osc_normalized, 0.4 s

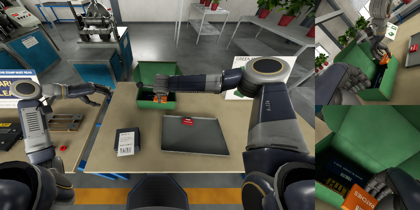R 563 -15 906, 3 0 -100, 99 -12 3, 45, tips 15 15 124, 21 75 125, 4 75 125, -12 74 122, -27 71 109. L 462 272 991, 21 -37 -91, -45 78 -42, 49, tips 15 -15 125, 21 -79 125, 4 -79 125, -13 -79 121, -27 -82 109. Base. Head 0 50. Camera 112 2 1377, 64 0 -77, 0 -100 0

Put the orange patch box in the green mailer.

[0.556, 0.338, 0.001, -0.010, -0.055, 0.087, 0.38, 0.000, 0.000, 0.000, 0.000, 0.000, 0.000, 0.000, 0.000, 0.000, 0.000, 0.000, 0.000, 0.000, 0.000, 0.000, -0.002, 0.001, 0.001, 0.000, 0.000, 0.000, -0.02, 0.000, 0.000, 0.000, 0.000, 0.000, 0.000, 0.000, 0.000, 0.000, 0.000, 0.000, 0.000, 0.000, 0.000, 0.000, 0.000, 0.000, 0.000, 0.000, 0.000]
